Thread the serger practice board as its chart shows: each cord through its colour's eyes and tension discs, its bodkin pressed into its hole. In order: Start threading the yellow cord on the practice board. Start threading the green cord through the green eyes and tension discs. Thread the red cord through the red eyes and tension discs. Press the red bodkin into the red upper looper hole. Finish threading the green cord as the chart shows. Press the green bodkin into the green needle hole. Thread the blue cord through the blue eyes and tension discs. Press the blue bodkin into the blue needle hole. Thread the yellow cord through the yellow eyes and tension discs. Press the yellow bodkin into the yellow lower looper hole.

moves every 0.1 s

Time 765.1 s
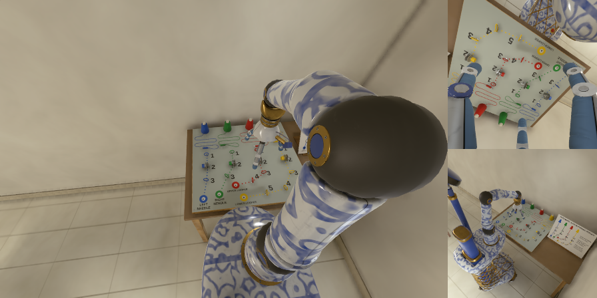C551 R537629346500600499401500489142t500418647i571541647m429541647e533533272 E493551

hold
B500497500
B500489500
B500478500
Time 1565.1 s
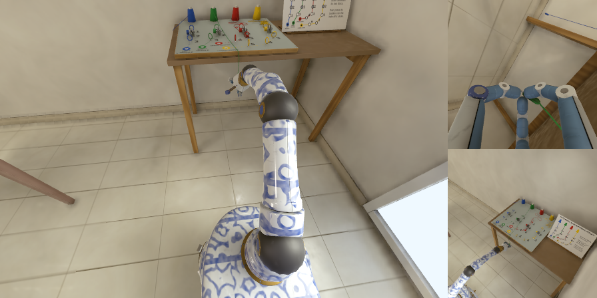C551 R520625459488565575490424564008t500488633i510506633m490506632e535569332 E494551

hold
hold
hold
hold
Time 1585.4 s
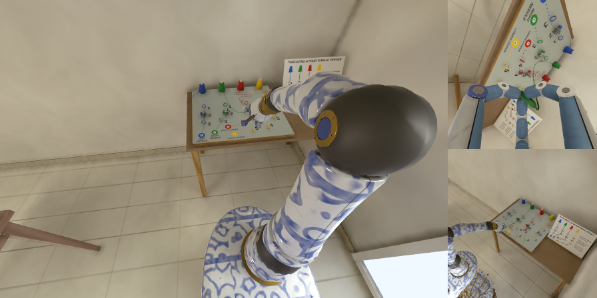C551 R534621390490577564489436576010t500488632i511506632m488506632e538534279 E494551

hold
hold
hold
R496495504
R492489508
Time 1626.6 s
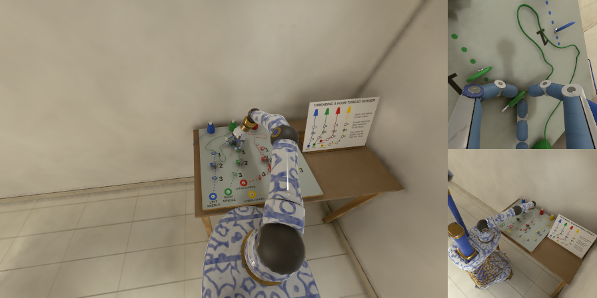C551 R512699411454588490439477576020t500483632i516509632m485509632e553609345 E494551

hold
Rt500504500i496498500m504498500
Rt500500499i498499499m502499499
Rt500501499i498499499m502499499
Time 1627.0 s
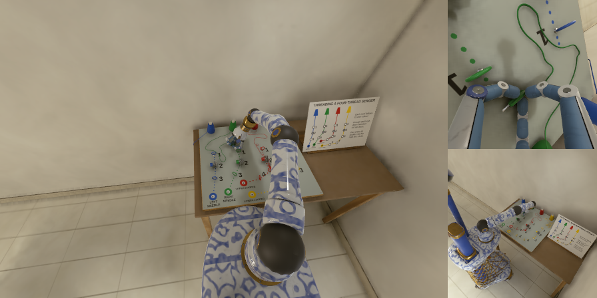C551 R512699411454588490439477576012t500486632i512507632m488507632e554609345 E494551

Ri498499499m502498499
hold
hold
Rt500502500
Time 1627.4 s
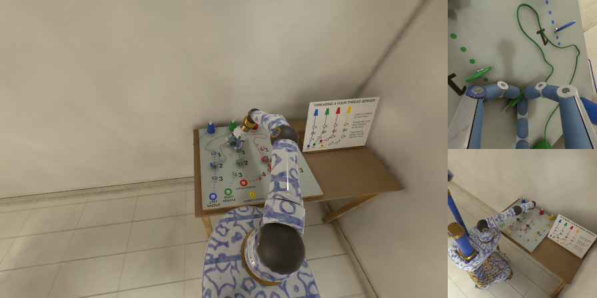C551 R512699411454588490439477576010t500486632i510506631m489507632e554609345 E494551

hold
R500499500
R500498500
R500496500
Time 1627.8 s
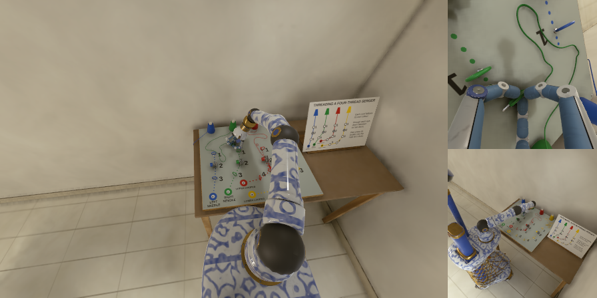C551 R512698411454588490439477576009t500487632i510506631m489507633e554609344 E494551

R500493500
R500491500
R500490500
R500491500
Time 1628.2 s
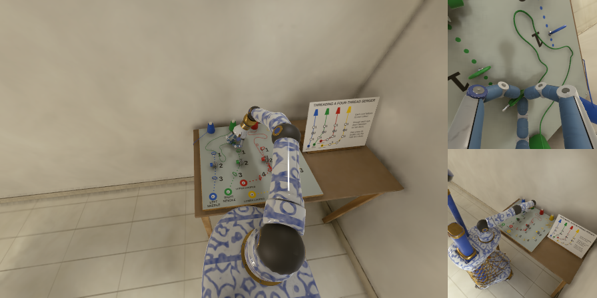C551 R512695411454588491439477576009t500487632i510506631m489507633e554607344 E494551

R500495500
R500498500
hold
hold
R502495502500501499500
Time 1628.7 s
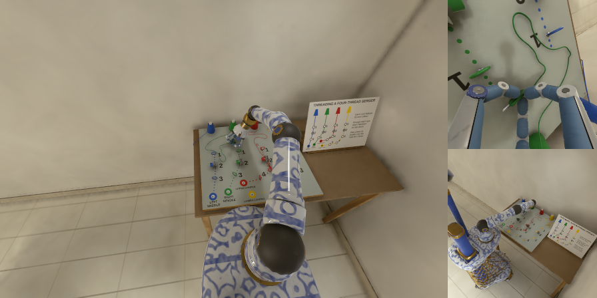C551 R512694411454588490439477576009t500487632i510506631m489507633e554606344 E494551

R503490504499504499500
R503487505497509497500
R503488506496514495500
R501489506496516494500
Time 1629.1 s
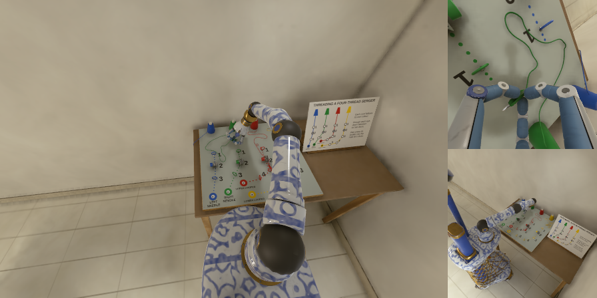C551 R514689414457590493449482584009t500487632i510506631m489507633e553602344 E494551

R501491505496516494500
R501492505496517494500
R500492506496517494500
R500492506496517494500
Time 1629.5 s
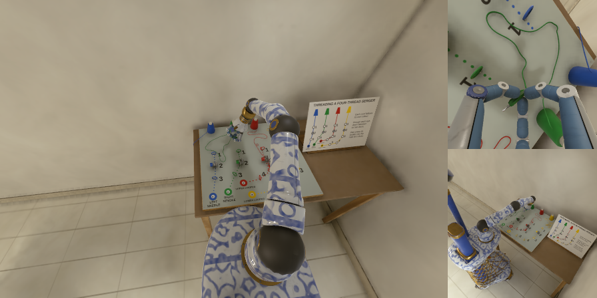C551 R514685416464593498471491595009t500487632i510506631m489507633e549596343 E494551

R500493506497517495500e493493500
R500493507498517495500
R501494508498517495500
R500495508498517495500
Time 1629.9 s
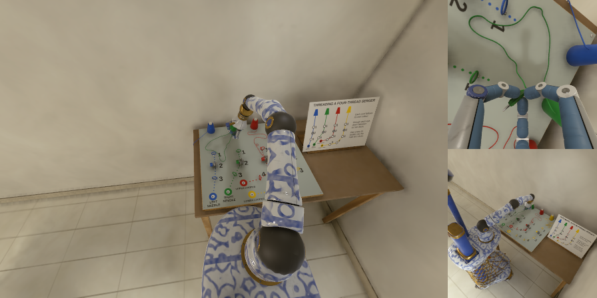C551 R515683419472596502496497600009t500487632i510506631m489507633e545594343 E494551

R500495507498518496500
R500496507499518496500
R500497507499517496500
R500499507499517496500
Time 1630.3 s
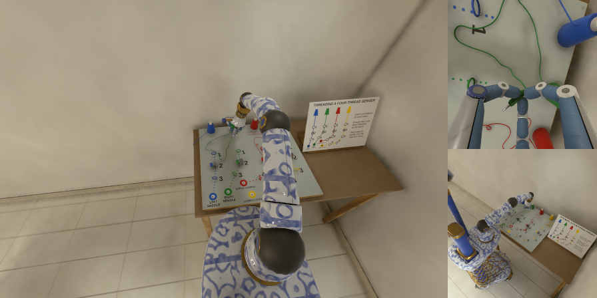C551 R515681423479597507523499597009t500487632i510506631m489507633e540592343 E494551

R502500507500518496500
R502501507501518496500
R502503506501518497500
R503505505501518497500
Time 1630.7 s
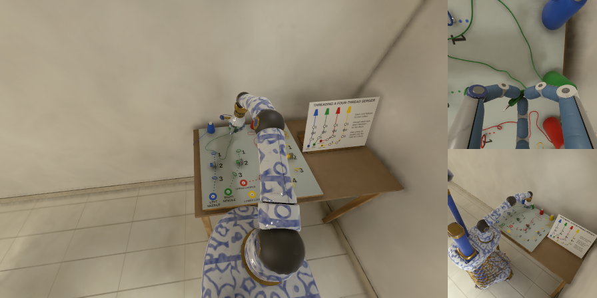C551 R516682426487598512549496587009t500487632i510506631m489507633e535591343 E494551

R505507504501518497500
R506508503501518497500
R506510500502517498500
R506511495502514498500
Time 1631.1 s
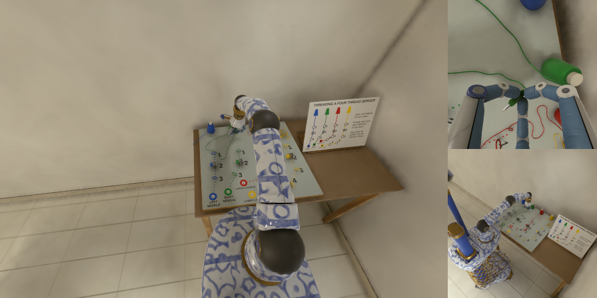C551 R519686427494599516570493571009t500487632i510506631m489507633e532591343 E494551

R505510489501510499500
R503509483501505499500
R502506480
R501506479500500500500t500502499i499499500m501497499
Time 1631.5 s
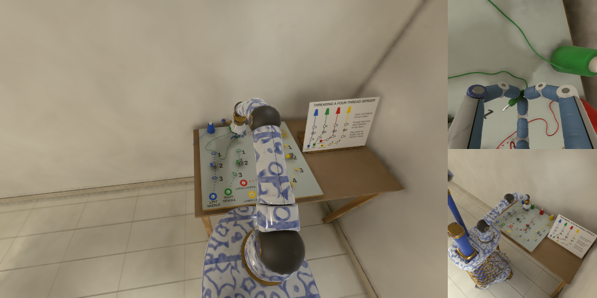C551 R520690421497598518576490564009t500487632i510506631m489507633e531585341 E494551

R500508479
R499509481
R498510484
R499509487
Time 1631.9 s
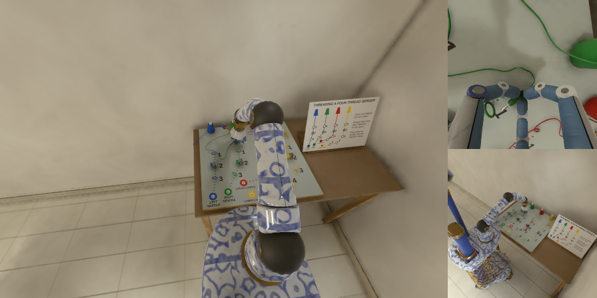C551 R520694413497598518576491564009t500487633i509505631m488506633e531580339 E494551

R499507491
R500504495
R500501498
hold
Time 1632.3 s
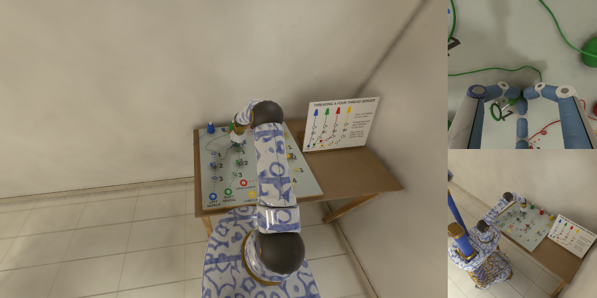C551 R520696410497598518576491564009t500487633i509505631m488506633e530580339 E494551

hold
hold
R502501497
R504502494500501500500
R505502492
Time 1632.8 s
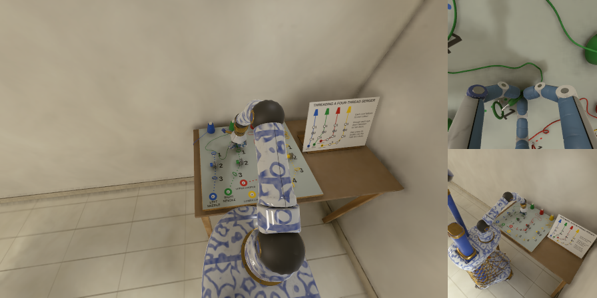C551 R521696408497598518577491563009t500487633i509505631m488506633e531579338 E494551

R504502491501502500500
R503501490501503500500
R502500490501503500500
R501499491501502500500
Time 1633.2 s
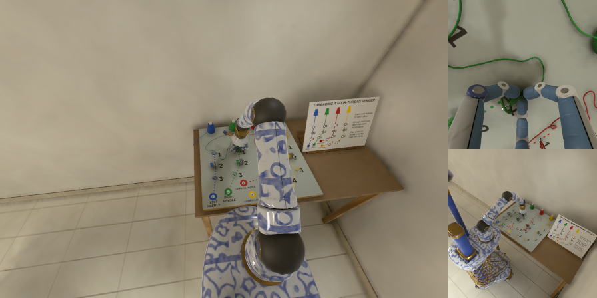C551 R522697404498598520579490560009t500487633i509505631m488506633e530576337 E494551

R500499492501502500500
R500499494
hold
R500500500
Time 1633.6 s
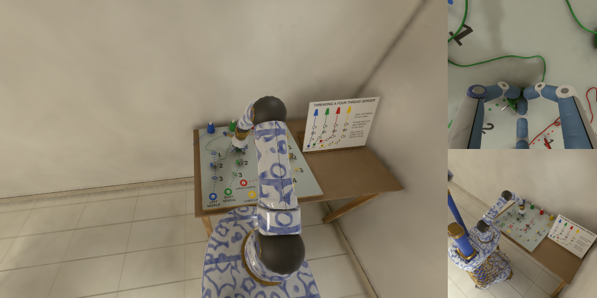C551 R522696402498598521580489559009t500487633i509505631m488506633e530574336 E494551

hold
hold
hold
R500501500
hold
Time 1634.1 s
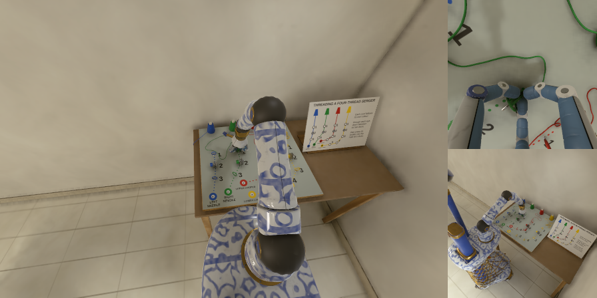C551 R522697402498598521580489559009t500487633i509505631m488506633e530574336 E494551

R500502500
R500502500
R500502500
R500502500
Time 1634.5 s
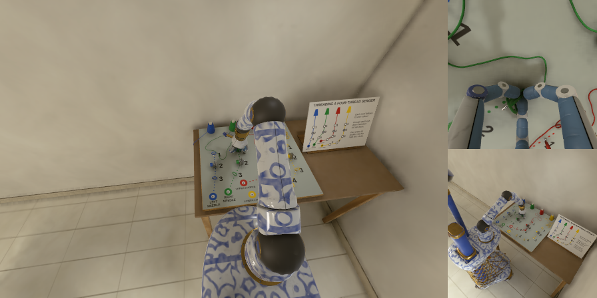C551 R522698402498598521580489559009t500487633i509505631m488506633e530575336 E494551

hold
hold
hold
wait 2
R500501500
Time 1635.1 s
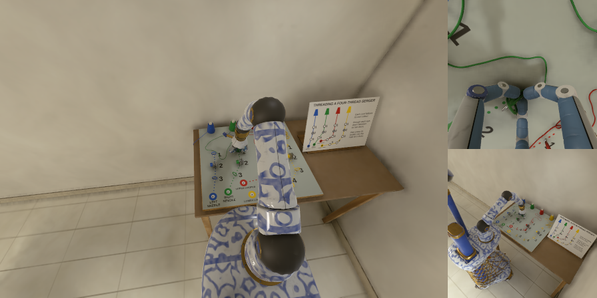C551 R522698402498598521580489559009t500487633i509505631m488506633e530575336 E494551

Rm502498498
hold
hold
hold
hold
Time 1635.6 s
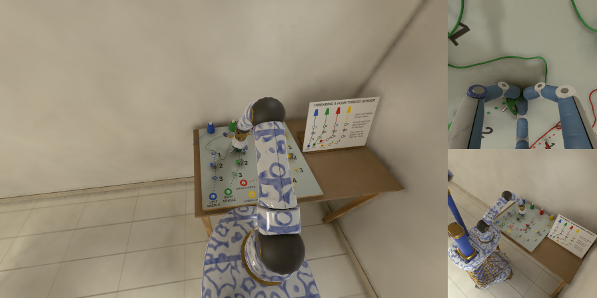C551 R522698402498598521580489559009t500487632i509505631m489507632e530575337 E494551

hold
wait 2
R500501500
hold
hold
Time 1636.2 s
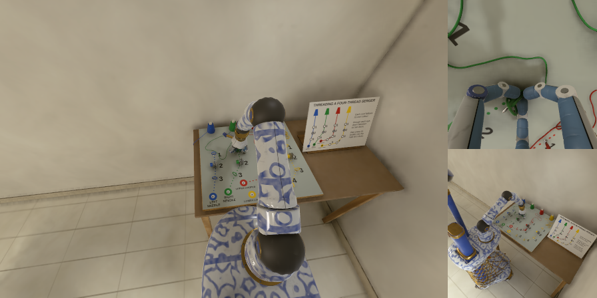C551 R522698402498598520580489559008t500487632i509505631m489507632e530576337 E494551

hold
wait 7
R500499500
hold
hold
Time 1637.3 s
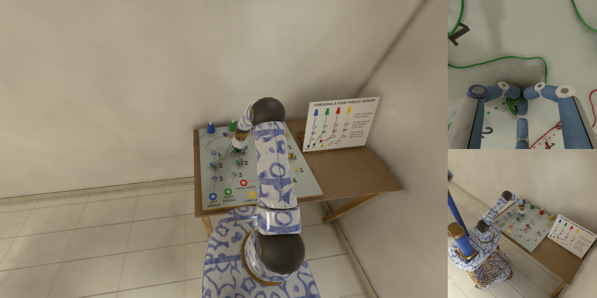C551 R522698402498598520580489559009t500487632i509505631m489507632e530576337 E494551

hold
Rt500501500m501499500
Rt500501500m501500500
Rt500499500i501500500m499500500
hold
